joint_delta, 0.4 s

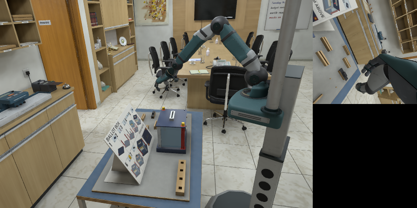R joints -3 34 104 -1 -38, 674 21 279, 20 -36 -91, 85 53 -2, 33, tips 15 23 125, 21 71 126, 4 71 126. Torso joints 817. Base. Camera -161 1187 807, 56 -72 -41, -80 -59 -4

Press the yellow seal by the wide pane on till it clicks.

R457474561465494501t500500500i500500500m500500500
